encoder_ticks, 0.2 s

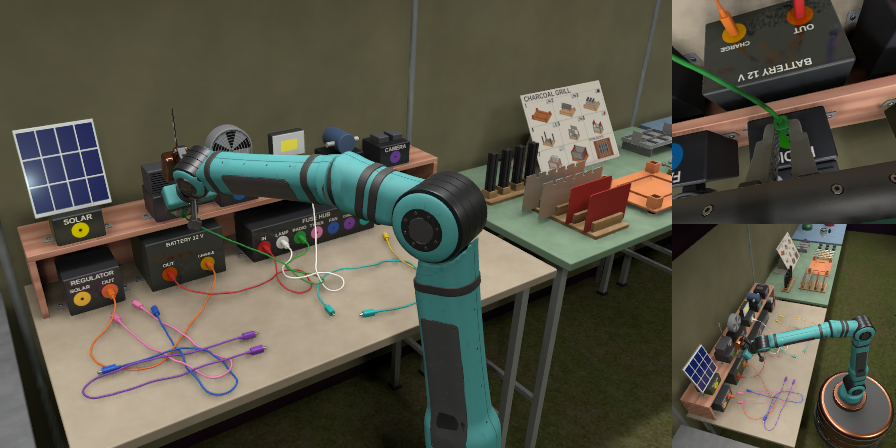R joints -38 4 96 -27 39 38, 723 430 206, 71 18 -69, -25 97 0, 12. Base. Camera -638 446 819, 86 -25 -45, -28 -96 -1
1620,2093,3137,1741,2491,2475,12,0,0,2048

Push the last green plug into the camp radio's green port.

1620,2093,3136,1741,2492,2475,0,0,0,2048
